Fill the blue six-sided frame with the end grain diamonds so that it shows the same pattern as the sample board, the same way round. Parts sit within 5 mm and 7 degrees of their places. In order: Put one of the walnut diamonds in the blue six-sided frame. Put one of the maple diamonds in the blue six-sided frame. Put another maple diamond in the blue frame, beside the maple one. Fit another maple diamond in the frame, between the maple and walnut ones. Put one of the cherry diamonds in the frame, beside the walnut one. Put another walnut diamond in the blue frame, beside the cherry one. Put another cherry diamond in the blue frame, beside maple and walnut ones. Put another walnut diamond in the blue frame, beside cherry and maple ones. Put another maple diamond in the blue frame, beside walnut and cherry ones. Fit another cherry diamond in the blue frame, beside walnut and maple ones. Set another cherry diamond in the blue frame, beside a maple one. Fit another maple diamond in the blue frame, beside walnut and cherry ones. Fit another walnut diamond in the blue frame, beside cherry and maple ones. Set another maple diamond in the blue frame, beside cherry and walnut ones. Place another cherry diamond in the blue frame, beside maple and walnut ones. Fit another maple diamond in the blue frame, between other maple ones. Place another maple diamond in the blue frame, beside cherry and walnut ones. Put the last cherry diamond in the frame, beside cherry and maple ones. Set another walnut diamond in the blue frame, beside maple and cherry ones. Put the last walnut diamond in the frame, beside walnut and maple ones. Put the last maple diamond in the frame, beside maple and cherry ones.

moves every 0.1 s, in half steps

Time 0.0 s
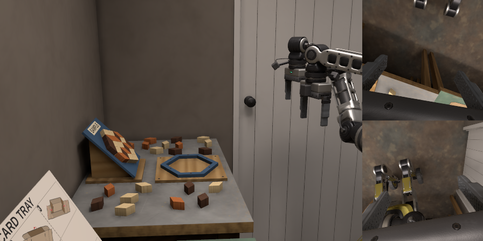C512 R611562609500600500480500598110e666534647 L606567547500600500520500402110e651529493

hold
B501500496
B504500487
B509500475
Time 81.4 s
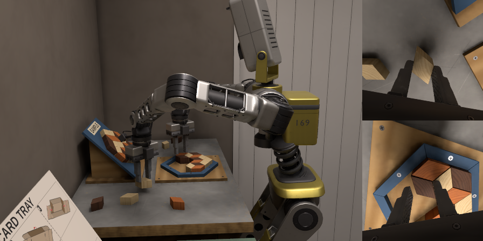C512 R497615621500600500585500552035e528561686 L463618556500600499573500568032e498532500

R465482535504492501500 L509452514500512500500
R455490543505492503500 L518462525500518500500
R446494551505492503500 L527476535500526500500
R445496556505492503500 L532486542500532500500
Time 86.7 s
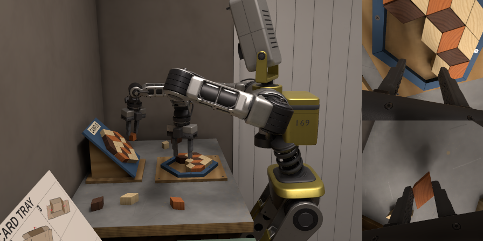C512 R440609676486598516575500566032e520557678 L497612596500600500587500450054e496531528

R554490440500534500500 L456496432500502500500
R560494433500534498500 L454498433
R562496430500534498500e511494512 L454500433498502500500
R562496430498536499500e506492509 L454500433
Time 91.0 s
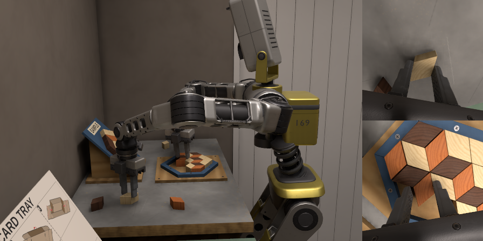C512 R499617613509598518588500452035e515558672 L453622533500600499582500443032e501543485

R494472520 L503456503500496500500
R489474533496502501519 L509448512500488500500
R485482549497504503500 L518450527500478500500
R482490564497506503500 L529462547500472500500e500470516
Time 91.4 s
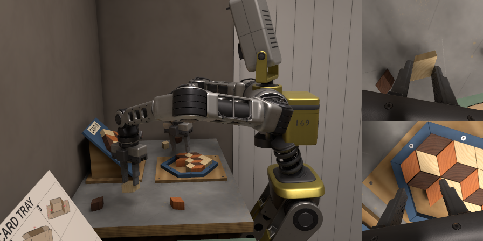C512 R497612620509598515587500450054e520555678 L456611536500600500587500451032e502538485

R478494573495506503500 L541474562500468500500e496468528
R477496579495504503500 L550484573500466500500e492474535
R477498579495504503500 L553490576500464500500e489478540
R475500580495506503500 L553494578502464500500e488482544
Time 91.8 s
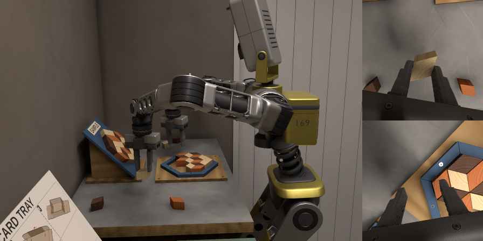C512 R492611637507599511585500447054e532555689 L466607551499600499597500475032e501531492

R475502580495506503500 L551496578502466500500e489482550
R475504580497506503500 L551498578500466500500e490482554
R475504580497506503500 L553500578500464500500e491482560
R475506580495506503500 L553502578501464498500e492484563
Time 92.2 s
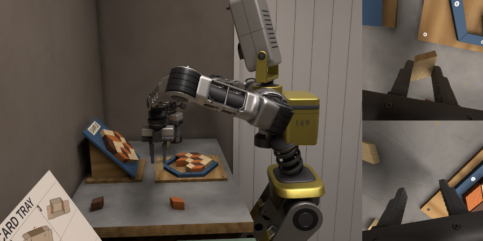C512 R487611653505600507582500443054e541556695 L477607567499600499600501498032e499527504

R476508582495506503500 L553504578502464500500
R477510579497506505500 L553506578500464500500
R477510577497504505500 L553506578500466500500
R479510569495504503500 L548506573502466500500
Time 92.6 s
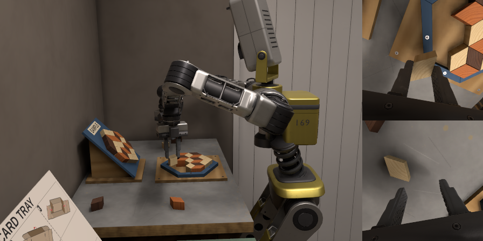C512 R482613673502600502580500440054e547556698 L490608586500600499596500528032e498525520

R483510557497506503500 L544508564502466500500
R487508542499504504500 L534508550500468500500
R492504527499502502500 L522506534500476500500
R495502513 L512504518500486500500
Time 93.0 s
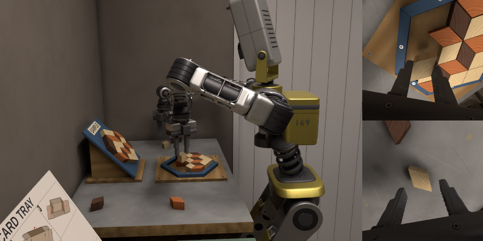C512 R479615683500600500578499437054e549557699 L498609597500600499587500549032e500524532

L503500505502494500500
R500500500
L500500500500500500500
hold
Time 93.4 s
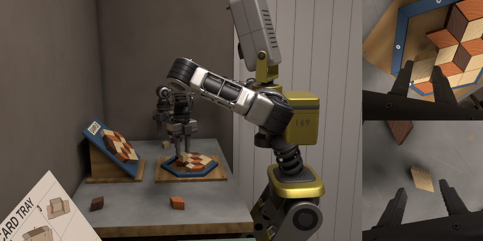C512 R478615683501600500578499437054e549557699 L499610598500600500586500552032e500524533

hold
R500504500500500502500 L500508500498502499500
R502508500 L500516500
R502516500 L500524500498502499500
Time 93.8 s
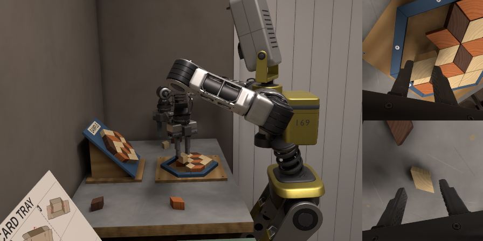C512 R479616683500600500578500437054e549557699 L499611598501600499586500551032e500526534

R502522500 L500528500
R500524500 L504528501
R500522500 L507524504
R500518500 L510518506
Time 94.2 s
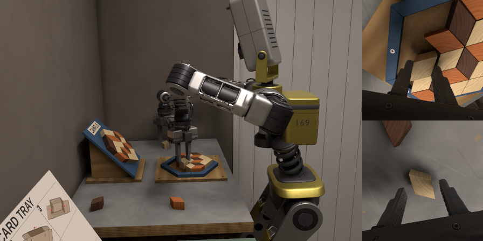C512 R479621683500600500578500437054e549559699 L499617599501600498586500551032e499529536

R500512500 L510512506
hold
Le503496505
hold
